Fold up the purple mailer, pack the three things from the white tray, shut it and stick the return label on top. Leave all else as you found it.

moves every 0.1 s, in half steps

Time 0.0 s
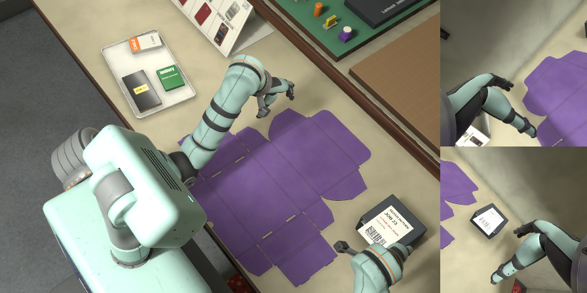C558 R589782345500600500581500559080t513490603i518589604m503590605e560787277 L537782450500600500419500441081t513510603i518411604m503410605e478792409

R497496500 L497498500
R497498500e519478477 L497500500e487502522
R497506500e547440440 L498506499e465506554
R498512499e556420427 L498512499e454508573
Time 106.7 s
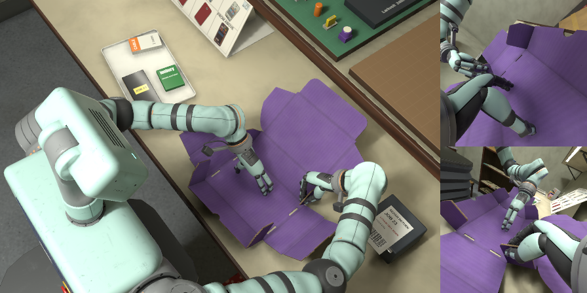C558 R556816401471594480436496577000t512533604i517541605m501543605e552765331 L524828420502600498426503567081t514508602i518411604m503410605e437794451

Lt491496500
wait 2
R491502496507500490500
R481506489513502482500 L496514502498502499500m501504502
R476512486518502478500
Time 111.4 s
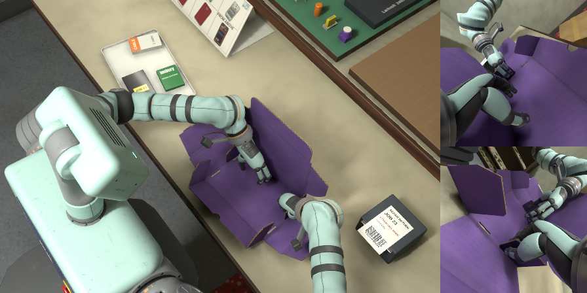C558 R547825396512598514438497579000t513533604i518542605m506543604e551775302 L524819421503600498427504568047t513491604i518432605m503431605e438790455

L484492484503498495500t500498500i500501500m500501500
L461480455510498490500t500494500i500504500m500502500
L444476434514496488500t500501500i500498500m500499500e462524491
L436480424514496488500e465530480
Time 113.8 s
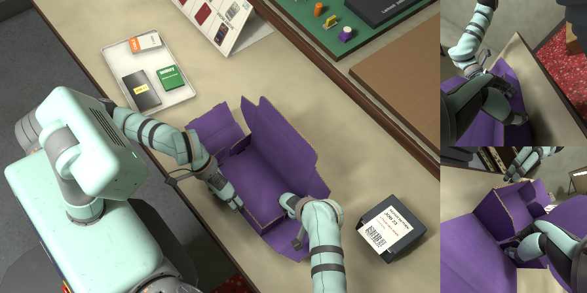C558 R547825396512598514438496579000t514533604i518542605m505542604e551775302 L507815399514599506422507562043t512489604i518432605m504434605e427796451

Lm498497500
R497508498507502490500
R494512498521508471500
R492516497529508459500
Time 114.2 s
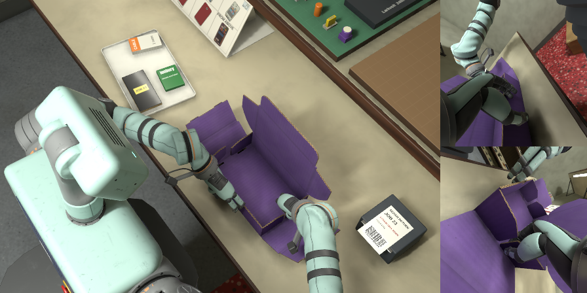C558 R547826397523595521440497580000t514533604i518542605m506542604e550777298 L507815399514599506422507562043t512489604i518432605m503433605e427796452

R493518495530504457500 Lm499497500
R494520498526504462500t503528485i498479489 Lm499497500
R493524503521506471500
R495522504514506480500 L498500506500502500500
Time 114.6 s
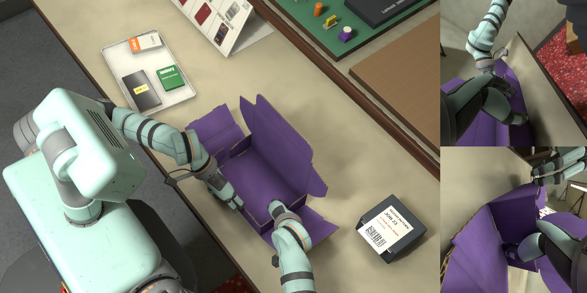C558 R546826397549579538442497581000t511532604i517541605m505542604e541787290 L506815399514599506422507562044t512489604i518432605m503432605e427796452

R499518504 L490502510500508500500m500497500
R499516504500500497500 L486502510501510498500
L484500501m501501500
L487498494503502500500m501502500
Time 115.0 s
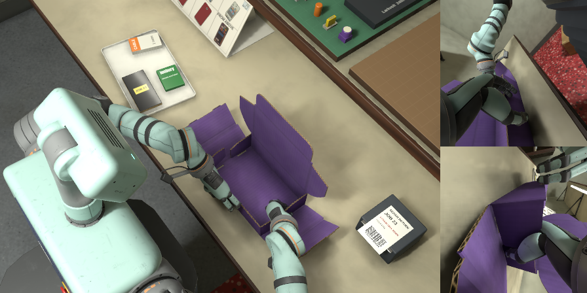C558 R546827397552576539443497582000t511532604i517541605m505542604e539789290 L504816399515599506425508566045t512489604i518432605m503430605e424795453

hold
L500498500500500500500m500502500
hold
hold
L499498502
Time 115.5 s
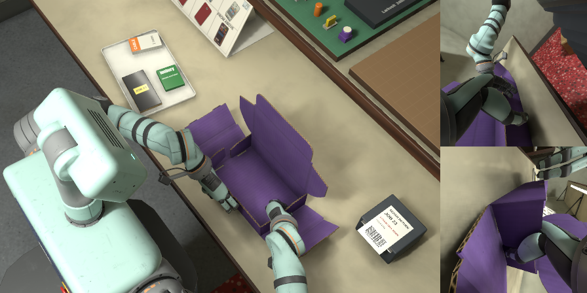C558 R546827397552576539443497582000t511532604i517541605m505542604e539789290 L503816399516598507425507566044t512489604i518432605m503432605e424796453

L497494505
L486468527494504498500
L475440553488506496500
L473436576486508495500e445444554
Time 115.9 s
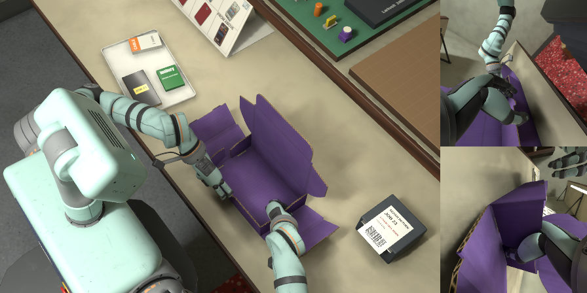C558 R546827397552576539443497582000t511532604i517541605m505542604e539789290 L500809404517598503427511567044t512489604i518432605m503432605e419790459

L477444592486508495500e437442548
L485456602486508495500e436444538
L489468610486508495500e443454526
L492482612488506496500e454466514
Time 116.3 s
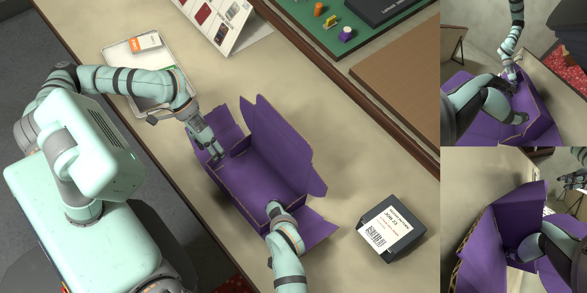C558 R546827397552576539443497582000t510532604i517541605m505542604e539790290 L496799428521597490433522570044t513489604i518432605m503432605e406779467

L494492613488506496500e467478509
L494500613490506498500e479486505
L491506611490506498500
L487514608491504496500
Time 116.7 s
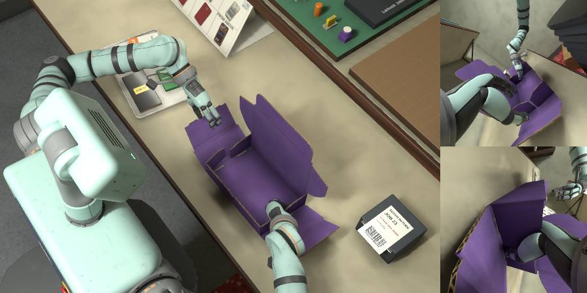C558 R546827397552576539443497582000t511532604i517541605m505542604e539790290 L494799450523596481436529571044t513489604i518432605m503432605e401775469

L484522606492504497500
L478534602491506499500
L477546592490506498500
L493564556491506496500
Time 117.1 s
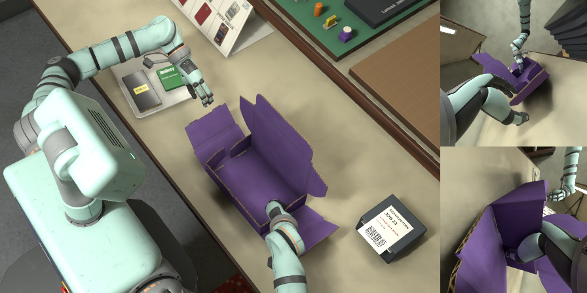C558 R546827397552576539443497582000t511532604i517541605m505542604e539790290 L489807473526592471441539571044t512489604i518432605m503432605e403775469

L513574516492506497500
L520548492
L518510481500502503500
L516492477
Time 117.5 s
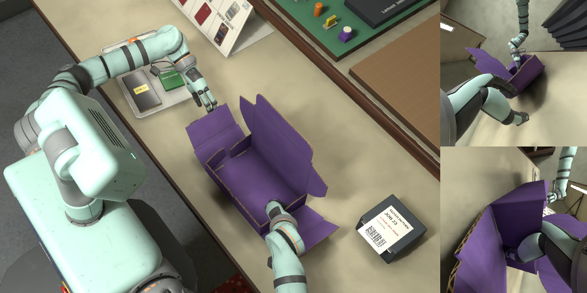C558 R546827397552576539443497582000t511532604i517541605m505542604e539790290 L493815472526591468443541571044t513489604i518432605m503432605e409780467

L517486475498500499500
L522480472489500492500
L526474467482500485500
L528470464483500486500
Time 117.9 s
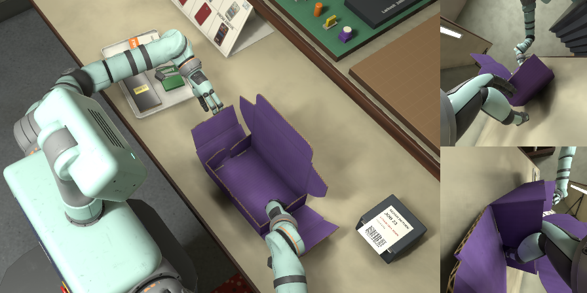C558 R546827397552576539443497582000t511532604i517541605m505542604e539790290 L498810465532586460446551567044t513489604i518432605m503433605e411783465

L528470464489500492500
L528474464492500494500
L529480462492500494500m501499500
L530484460492500494500
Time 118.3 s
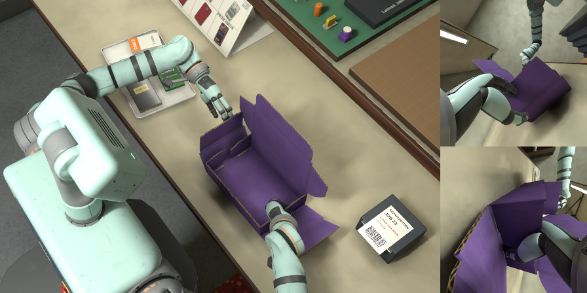C558 R546827397552576539443497582000t511532604i517541605m505542604e539790290 L503806457536582455449557564044t513489604i518432605m503433605e413785464

L532488459492500494500
L532494459493500493500
L530500460493500493500
L525508468489500492500m499500500
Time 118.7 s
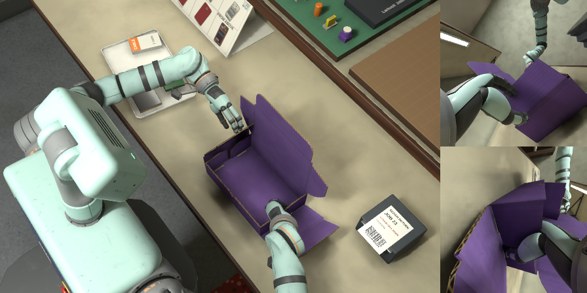C558 R546827397552576539443497582000t511532604i517541605m505542604e539790290 L511804447540576450452564560043t513489604i518434605m504432605e417789460

L517516480485500490500i500498500
L513522485489502492500
L513524482i500498500
L513520478508504506500
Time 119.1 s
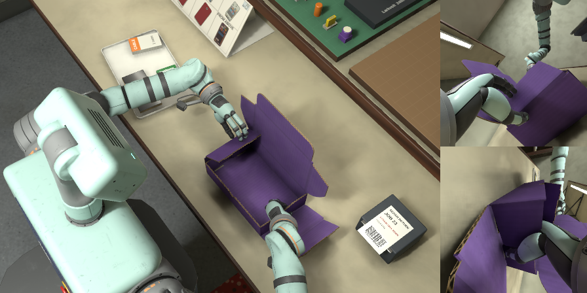C558 R546827397552576539443497582000t511532604i517541605m505542604e539790290 L514809443543572445456570556045t513489604i517432605m503431605e420794456

L514516476521504515500
L515512479536502528500i500501500
L513510482548502536500m501501501
L510512485550500537500
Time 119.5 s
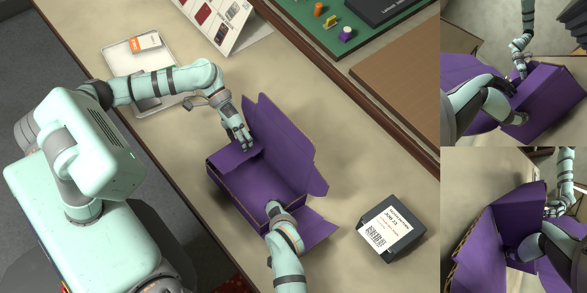C558 R546827397552576539443497582000t511532604i517541605m505542604e539790290 L516812440527589464447545572045t512490604i517432605m503433605e423788461

L510514490546500535500m501500501
L506510495528500522500
hold
Lm500499501
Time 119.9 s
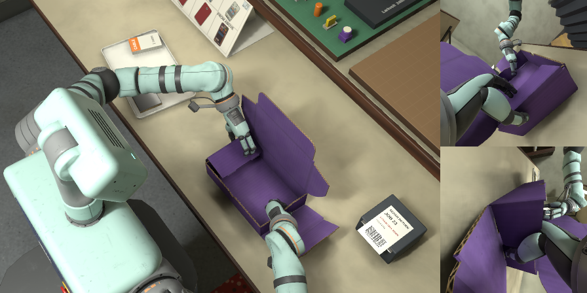C558 R546827397552576539443497582000t511532604i517541605m505542604e539790290 L516814439511598485441519578045t513490604i517433605m504433605e428781465

Lt500499500
hold
hold
L502512497511500508500t500495500i500505500
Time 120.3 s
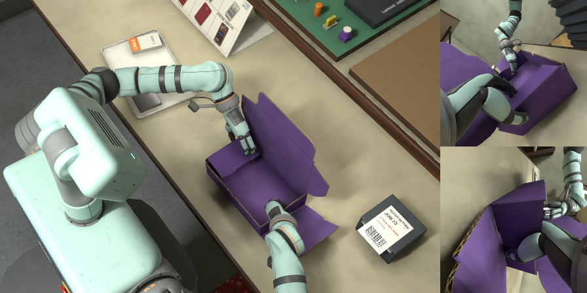C558 R546827397552576539443497582000t511532604i517541605m505542604e539790290 L516814439511598485441519579045t513489604i517433605m504432606e428781465

L503522495525500517500m499501500
L504528498525500520500t500499500
L502530501522500518500t500494499m500503499
L499528502521500515500t500494499i500502500
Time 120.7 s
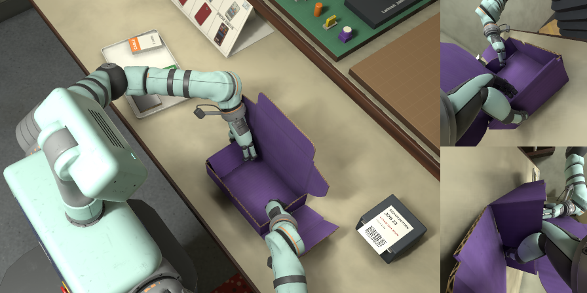C558 R546827397552576539443497582000t511532604i517541605m505542604e539790290 L516821439497600505440494580038t513485604i517436605m503434605e434778466

L499526502520500514500t500493499i500504500m500504499
L498520503515500513500
L498512506511502508500i500505500m500503500
L498510506508500506500
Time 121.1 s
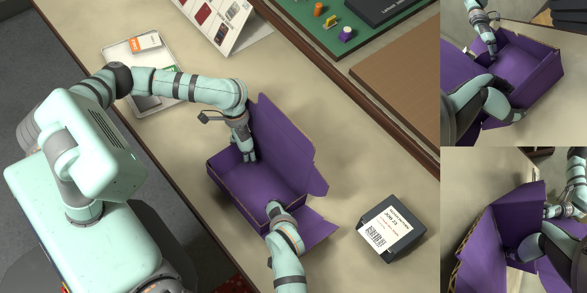C558 R546827397552576539443497582000t510532604i517541605m505542604e539790290 L516824440490598514441482579032t513481604i518437605m503436605e438776465

L495510507505500503500t500498500
L494506508503500502500
L493504510t500497500i500505499
Lt500497500i500507499m500503500
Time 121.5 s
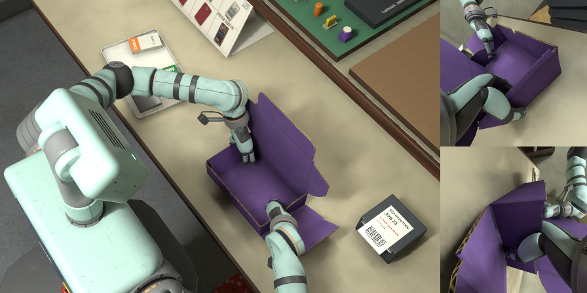C558 R546827397552576539443497582000t510532604i517541605m505542604e539790290 L515825440488598517441479578031t513479604i518437606m503436605e438776465

L496502509t500497500m500504500
L495500511497500500500t500497499i500509498m500505499
L493500510494500498500t500497499
L494498508487500491500t501491498i500511498m500507499
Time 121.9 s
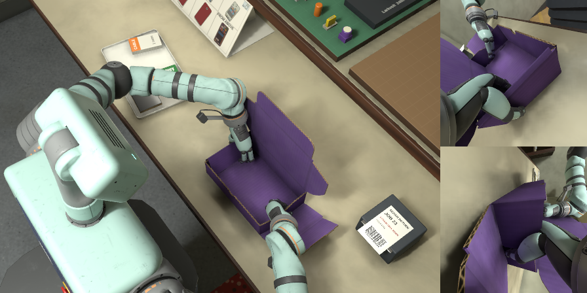C558 R546827397552576539443497582000t510532604i517541605m505542604e539790290 L515826441490598514441483579026t513477603i518438605m503437604e437776466

R502516501 L494496508478500482500t501490498
L493496510475500480500t501490498i499511498
L493496510475500483500t501490497i499513497m500506499
L497496508484500489500t501489497i499514497m500507499
